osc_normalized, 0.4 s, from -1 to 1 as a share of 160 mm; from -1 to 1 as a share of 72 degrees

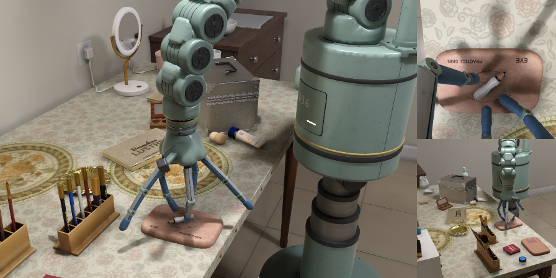R 533 156 40, 0 0 -100, -10 -99 0, 38, tips 0 -26 190, 132 -43 171, 14 20 190, -15 21 190, -133 -43 171. Camera 782 927 623, -33 -83 -45, -93 36 1

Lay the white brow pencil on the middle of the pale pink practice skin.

[-0.093, -0.027, 0.384, 0.000, 0.000, 0.000, 0.17, 0.000, -0.035, 0.003, 0.011, -0.003, -0.008, 0.021, 0.028, 0.002, -0.021, 0.026, 0.000, -0.012, -0.003, -0.012]
